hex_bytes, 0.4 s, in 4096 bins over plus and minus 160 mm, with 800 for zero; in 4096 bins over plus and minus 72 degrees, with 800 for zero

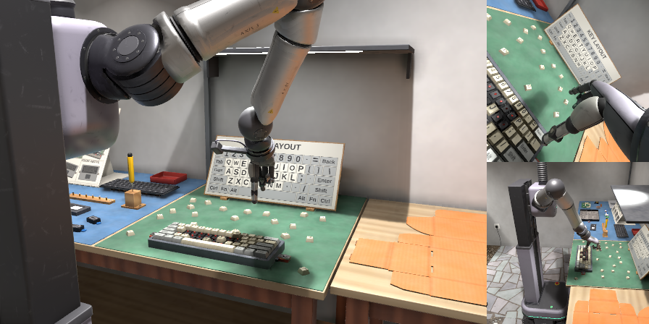R 35 293 954, 0 100 0, 24 0 97, 61, tips 13 -11 103, 13 89 104, 5 37 63, -9 34 56. Base. Camera 421, 0 22 97, 100 1 0

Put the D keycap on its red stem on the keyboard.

8008008008008008003E68008008008008008008008008008008008008118F7804
